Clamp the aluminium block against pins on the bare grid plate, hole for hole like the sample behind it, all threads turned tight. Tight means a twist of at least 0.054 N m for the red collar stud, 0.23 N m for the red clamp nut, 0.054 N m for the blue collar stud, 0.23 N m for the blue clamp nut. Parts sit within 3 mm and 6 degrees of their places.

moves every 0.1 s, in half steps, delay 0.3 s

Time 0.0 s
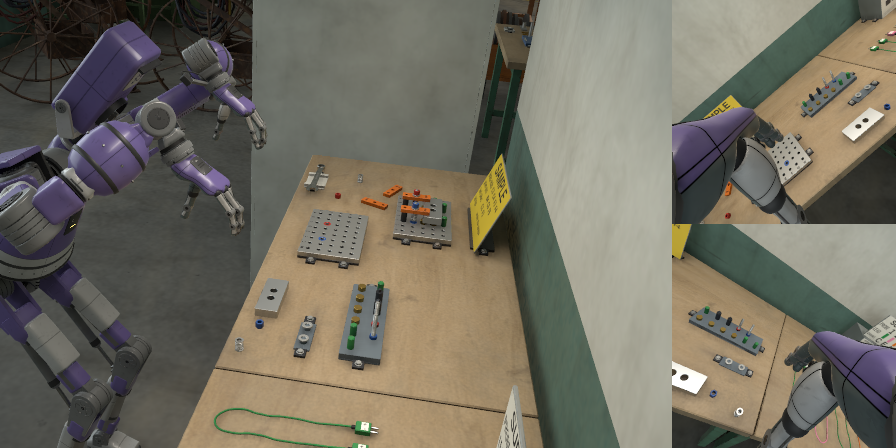C529 R453659543500600500596500472096t515488623i521606624m504606625r487607622e377648510 L452657643500600500404500528096t515512623i521394624m504394625r487393622e426642718

hold
R500502500 L500502500
Re497496497 Le497496503
R500502500e494490498 Le498490506
Re493486496 Le496484507
Re491482495 Le495482509
Re488480495 Le494480510
Re488478495 Le492478509
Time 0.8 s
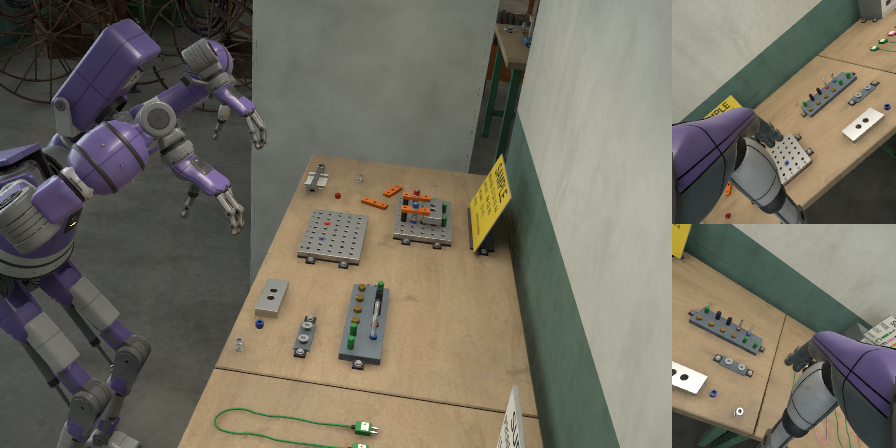C529 R453659543500600500596500472096t515488623i521606624m504606625r487607622e376646509 L452657643500600500404500528096t515512623i521394624m504394625r487393622e425640719

Re490478496 Le492478509
R500500500e491480498 Le493480507
R500500500e493484499 L500500500e495484506
R500500500e496488499 L500498500e495486503
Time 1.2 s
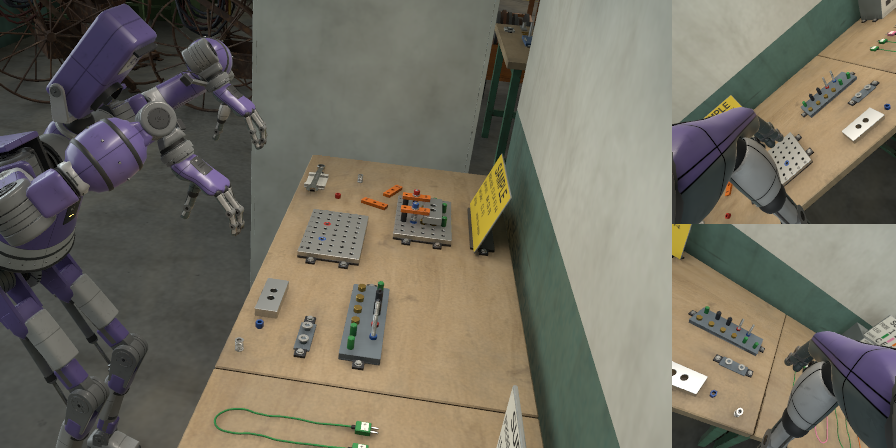C529 R453659543500600500596500472096t515488623i521606624m504606625r487607622e374641508 L452657643500600500404500528096t515512623i521394624m504394625r487393622e424635721

L500498500e497492500
hold
hold
hold
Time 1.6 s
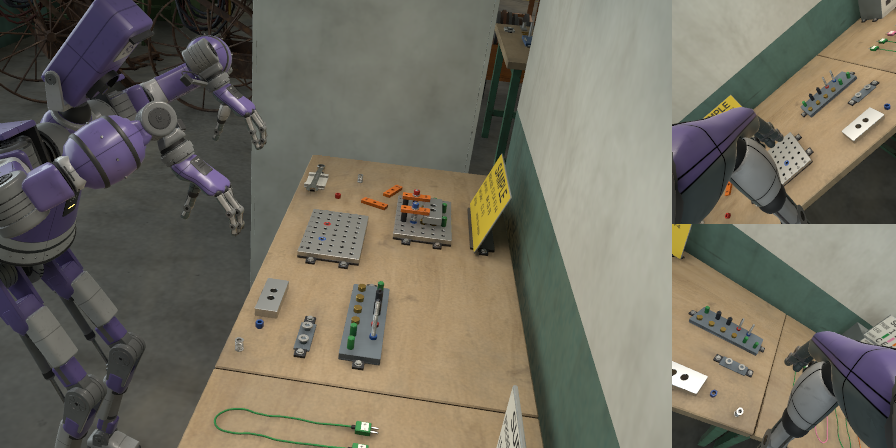C529 R453659543500600500596500472096t515488623i521606624m504606625r487607622e372638508 L452657643500600500404500528096t515512623i521394624m504394625r487393622e423632722

hold
Li499500500m500505500r500501500
Li497500500m500529496r500518501
Li496500500m501553477r500547490
Li495500500m502552460r502562461
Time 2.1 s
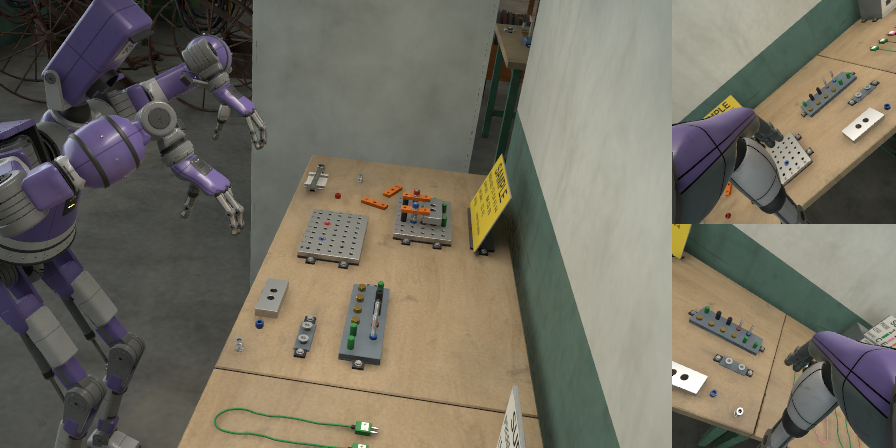C529 R453659543500600500596500472096t515488623i521606624m504606625r487607622e372638508 L452657643500600500404500528096t515512623i521394624m504395625r487393622e423632722

Lm502530456r503543450
Lr502517458
Lm500501489
Lm500500497r500500493
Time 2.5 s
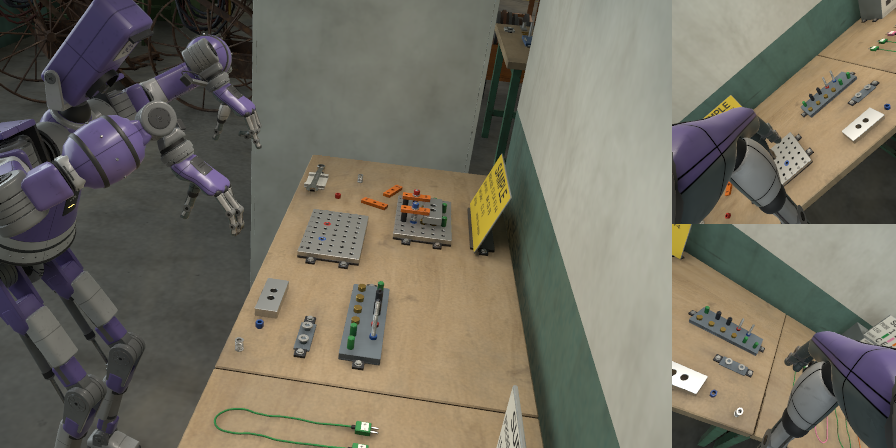C529 R453659543500600500596500472096t515488623i521606624m504606625r487607622e372638508 L452657643500600500404500528074t515512623i516395624m505452594r489454597e423632722

hold
hold
hold
R476498482500506500500 Lt500496501i500510502
R450498463500510500500 Lt500490502i500516502
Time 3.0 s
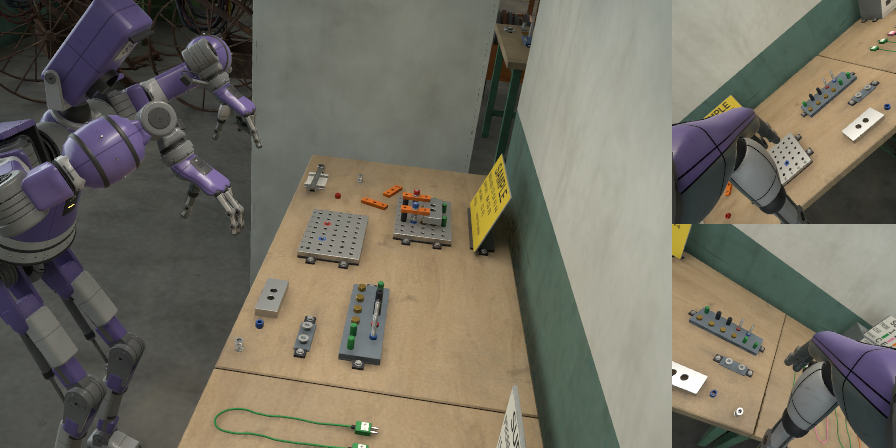C529 R453659543500600500596500472096t515488623i521606624m504606625r487607622e372638508 L452657643500600500404500528072t515512623i515395624m506456575r490460566e423632722

R433496452500514500500 Lt500489501i500516501
R429496450500516500500 Lt500487500i500511500
R428496449500516500500 Lt500490500i500511500
R426496448500514500500 Lt500489500i500512500
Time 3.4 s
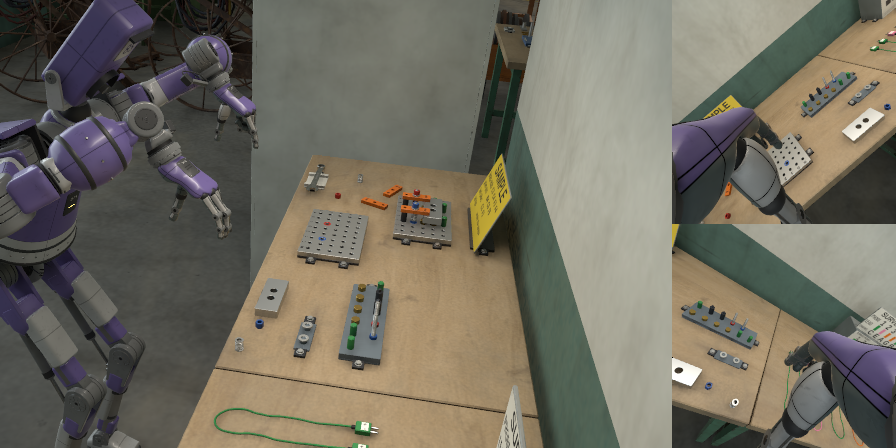C529 R444659536500600500594500465096t515488623i521606624m504606625r487607622e364640504 L452657643500600500404500528055t515503625i515410626m506456575r490460566e423632722

R426496448500514503500 Lt500488500i500511500
R427496446500516503500 Lt500490500i500512500
R427496446500516500500 Lt500490500i500511500
R426498448500516500500 Lt500491500i500506500
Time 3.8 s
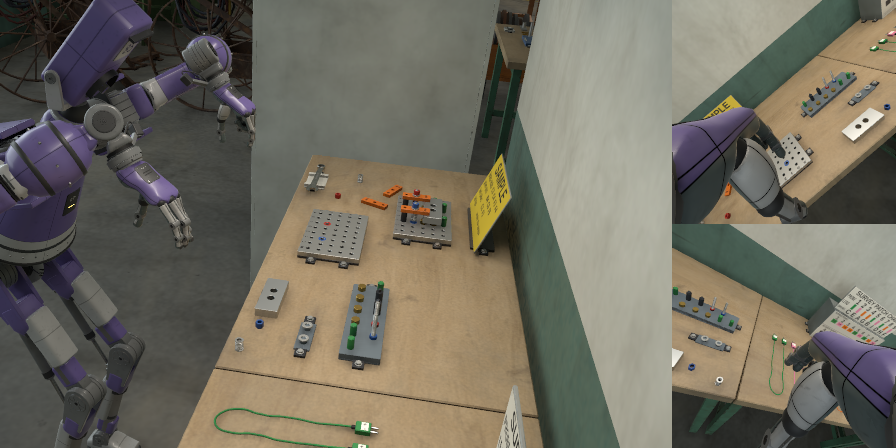C529 R428658525501600500589500454096t515488623i521606624m504606625r487607622e347643501 L452657643500600500404500528034t515489625i515424626m506456575r490460566e423632722

R426496448501516501500 Lt500490500i500504500
R428496449500516503500 Lt500498499i500506499
R435496453499514501500 Lt501485496i502518494m500500498r500500498
R447498461500512500500 Lt500496500i500499500m500501500r500500499
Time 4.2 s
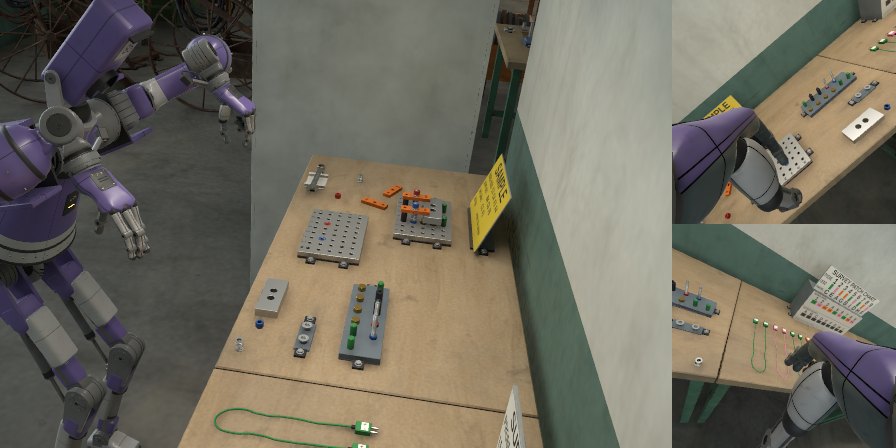C529 R413657515501600500584499445096t515488623i521606624m504606625r487607622e335646500 L452657643500600500404500528019t515479625i515433626m506456575r490460566e423632722

R469498478 Lt501492499i501504499m500500499
R488500492 Lt501485496i502511496m500500497r500499498
Lt499503501i499494501m500500501r500500501
Lm500500502
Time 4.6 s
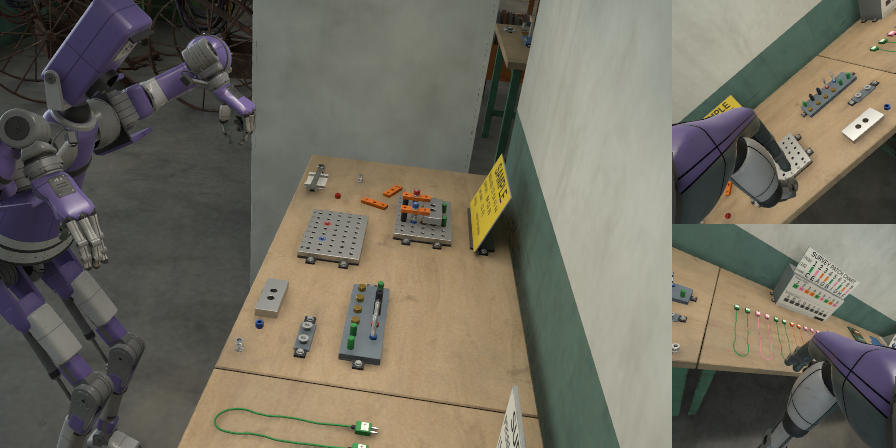C529 R400657505501600500578500437096t515488623i521606624m504606625r487607622e321650502 L452657643500600500404500528005t516469623i516441624m506457574r490460565e423632722

Lm500500502
B507496499
B519489498
B532482498
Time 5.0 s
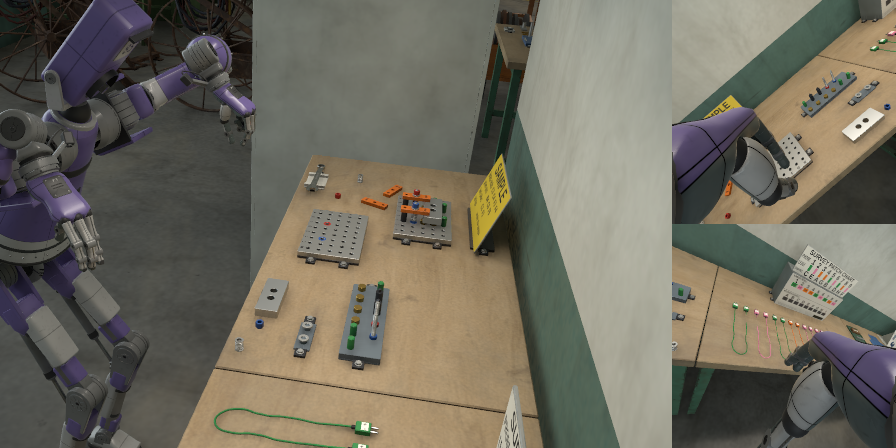C529 R400657505500600500578500437096t515488623i521606624m504606625r487607622e320651502 L452657643500600500404500528008t515470624i516437625m506456574r490460566e423632722

B542476497
B547472496
R501500499 B549471496
B547473496
